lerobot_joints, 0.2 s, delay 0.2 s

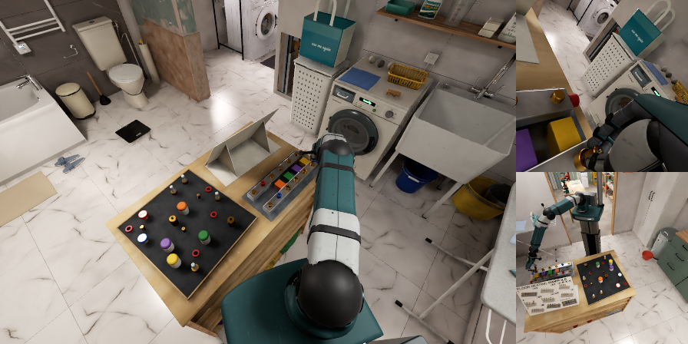R joints 32 85 51 6 0, 681 -374 88, 0 0 -100, 85 -53 0, 6, tips 15 37 124, 24 56 126, 7 59 125. Torso joints 936. Base. Head -18 52. Camera 12 149 1001, 59 -19 -79, -31 -95 0
{"j1.pos": 32.2, "j2.pos": 85.4, "j3.pos": 51.5, "j4.pos": 6.0, "j5.pos": 0.1, "grip.pos": 6, "thumb_x.pos": 15.3, "thumb_y.pos": 36.7, "thumb_z.pos": 124.3, "index_x.pos": 24.1, "index_y.pos": 56.4, "index_z.pos": 125.8, "middle_x.pos": 6.6, "middle_y.pos": 58.9, "middle_z.pos": 125.1, "t1.pos": 936.1, "forward.pos": 0.0, "left.pos": 0.0, "turn_left.pos": 0.0, "pan.pos": -18.2, "tilt.pos": 51.8}

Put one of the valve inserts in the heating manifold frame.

{"j1.pos": 32.3, "j2.pos": 87.3, "j3.pos": 49.7, "j4.pos": 5.9, "j5.pos": 0.1, "grip.pos": 0, "thumb_x.pos": 17.0, "thumb_y.pos": 52.2, "thumb_z.pos": 118.8, "index_x.pos": 22.0, "index_y.pos": 47.7, "index_z.pos": 122.7, "middle_x.pos": 6.1, "middle_y.pos": 50.6, "middle_z.pos": 121.4, "t1.pos": 936.1, "forward.pos": 0.2, "left.pos": 0.0, "turn_left.pos": 0.0, "pan.pos": -18.1, "tilt.pos": 51.8}
